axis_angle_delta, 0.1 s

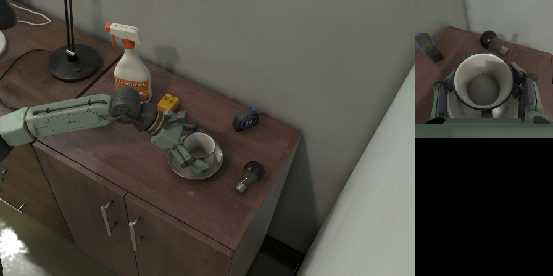R 779 237 65, 73 -33 -61, -41 -91 0, 90. Camera 543 -423 1055, 21 57 -80, 96 -28 5

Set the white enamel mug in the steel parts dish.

position: 0.0 0.0 0.0; gripper: 10.5
